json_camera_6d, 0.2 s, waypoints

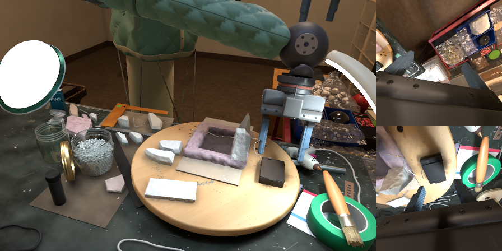R 190 54 550, -13 97 21, 96 18 -24, 66. L 392 -327 814, -3 86 51, 88 -21 42, 110. Camera 1189, 3 -86 -51
{"right": {"position": [0.190, 0.054, 0.550], "rotation": [0.266, -0.170, 0.949, 0.955, 0.179, -0.236], "gripper": 0.066}, "left": {"position": [0.392, -0.327, 0.814], "rotation": [-0.466, -0.465, 0.753, 0.884, -0.213, 0.416], "gripper": 0.110}}

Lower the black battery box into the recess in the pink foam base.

{"right": {"position": [0.184, 0.070, 0.555], "rotation": [0.266, -0.170, 0.949, 0.955, 0.179, -0.235], "gripper": 0.066}, "left": {"position": [0.391, -0.327, 0.814], "rotation": [-0.466, -0.464, 0.753, 0.884, -0.213, 0.415], "gripper": 0.110}}
